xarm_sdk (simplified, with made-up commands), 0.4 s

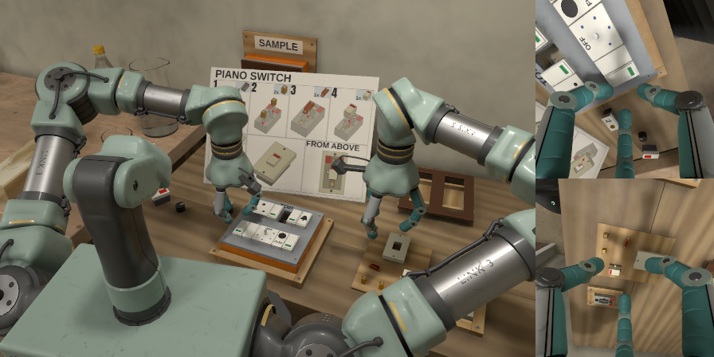R 379 -293 138, 0 0 -100, 86 -51 0, 56, tips 0 -36 146, 31 18 147, -31 18 146. L 407 13 94, 0 1 -100, -98 19 0, 32, tips 0 25 146, 21 -12 146, -20 -12 146. Base. Camera -273 -247 707, 78 21 -59, 23 -97 -4
right.set_servo_cartesian([378.5, -293.2, 138.0, 180.0, 0.2, 59.2])
right.set_gripper_position(334)
right.move_thumb(0.0, -36.1, 146.5)
right.move_index(30.8, 17.9, 146.5)
right.move_middle(-31.3, 18.0, 146.4)
left.set_servo_cartesian([406.6, 12.9, 93.7, -179.8, 0.3, -101.2])
left.set_gripper_position(193)
left.move_thumb(0.0, 24.7, 146.1)
left.move_index(21.1, -12.0, 145.5)
left.move_middle(-20.3, -11.7, 145.8)
base.move(0.0, 0.0, 0.0)

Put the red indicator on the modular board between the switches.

right.set_servo_cartesian([377.7, -292.1, 138.7, 179.8, 0.2, 59.2])
right.move_thumb(0.0, -36.2, 146.5)
right.move_index(30.9, 17.9, 146.5)
right.move_middle(-31.6, 17.5, 146.3)
left.set_servo_cartesian([459.7, 121.2, 103.8, -180.0, 0.3, -87.3])
left.set_gripper_position(337)
left.move_thumb(0.0, 36.3, 146.2)
left.move_index(31.5, -18.2, 146.7)
left.move_middle(-31.3, -18.2, 146.5)
base.move(-0.1, 0.2, 0.0)
